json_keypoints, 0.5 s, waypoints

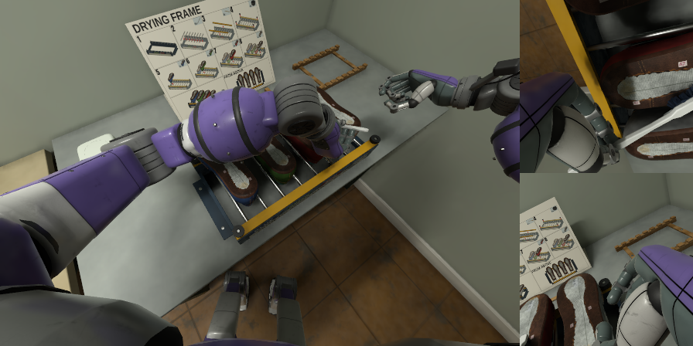R 544 -261 192, -13 81 -57, 99 12 -5, 13, tips 17 27 107, 17 67 108, 6 44 74, -10 40 66. L 456 -159 177, 73 -63 -27, 48 19 86, 0, tips 15 -37 124, 20 -51 124, 5 -52 125, -12 -53 122. Base. Head 6 63. Camera 132 6 535, 45 5 -89, 10 -100 0
{"right": {"points": [559.4, -358.3, 260.7, 527.8, -263.2, 192.8, 560.2, -259.3, 191.0], "thumb": [17.1, 27.4, 106.6], "index": [17.4, 66.6, 107.9], "middle": [6.4, 43.8, 74.3], "ring": [-10.0, 40.3, 66.1]}, "left": {"points": [367.9, -83.7, 209.1, 460.5, -156.9, 185.4, 450.9, -160.7, 168.3], "thumb": [14.6, -36.9, 124.0], "index": [20.1, -50.9, 124.4], "middle": [4.9, -52.4, 125.0], "ring": [-11.6, -53.0, 122.0]}, "base": [0.0, 0.0, 0.000], "head": [0.100, 1.099]}

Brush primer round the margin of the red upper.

{"right": {"points": [559.4, -359.0, 261.0, 527.1, -263.7, 193.5, 560.4, -259.6, 191.7], "thumb": [17.1, 27.5, 106.6], "middle": [6.4, 43.8, 74.4], "ring": [-10.0, 40.3, 66.2]}, "left": {"points": [316.7, -124.2, 214.5, 409.4, -197.1, 190.3, 399.6, -201.1, 173.3], "thumb": [20.6, -74.0, 104.0], "index": [19.4, -30.6, 113.5], "middle": [4.4, -45.0, 120.9], "ring": [-10.6, -44.0, 117.0]}, "base": [-0.1, 0.5, 0.000], "head": [0.100, 1.098]}
